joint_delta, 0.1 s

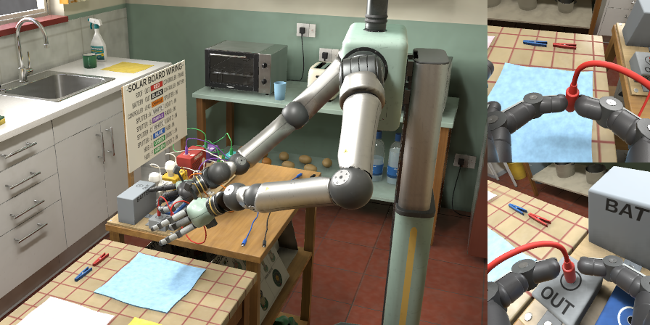R joints 42 -1 -80 51 13 -19 145, 700 168 77, 78 48 -41, 50 -86 -5, 15, tips 0 -17 129, 23 103 129, 0 15 130, -23 103 129. L joints -11 60 -21 110 1 -24 147, 573 364 139, 86 -11 -51, -13 -99 0, 5, tips 0 15 129, 23 -77 145, 0 -9 131, -23 -78 145. Torso joints 853. Base. Camera 21 1805 947, 21 -90 -37, -97 -23 1

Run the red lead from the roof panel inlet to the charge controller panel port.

R502495502490498504501498t500502500i500500500m500500500r500500500 L500500500500500500500495t500493496i500500500m500511493r500500500 B500500500
